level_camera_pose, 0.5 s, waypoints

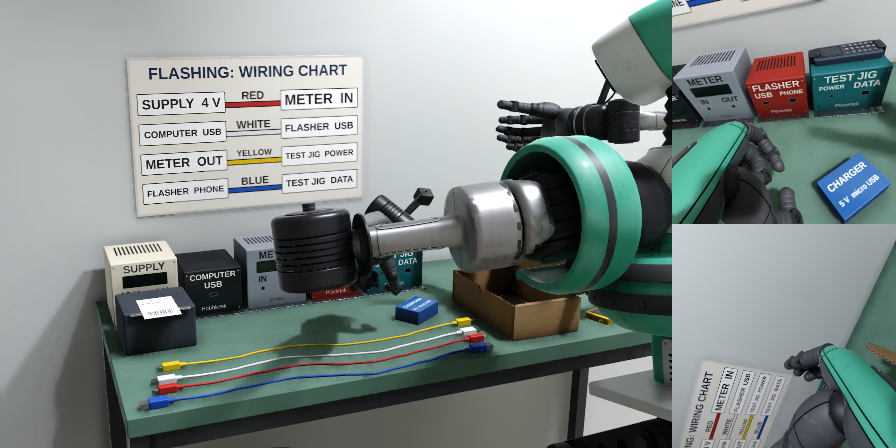R 305 150 1397, -95 -11 28, 22 39 90, 96, tips 15 -12 123, 21 106 124, 4 106 125, -13 107 122, -28 104 102. L 86 461 1322, 31 91 28, 67 0 -74, 9, tips 17 -29 105, 18 -62 106, 6 -43 73, -10 -40 65, -21 -39 59. Base. Camera 527, 0 25 97, 100 0 0
R576537599405489528522539590096t500500500i500500500m500500500r500500500l500500500 L521615581531591528567500426009t500500500i500500500m500500500r500500500l500500500 B500500500

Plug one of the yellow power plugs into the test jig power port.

R576538599 L551617577542588520541500409010t500500501i500497502m500500501r500501501l500500501
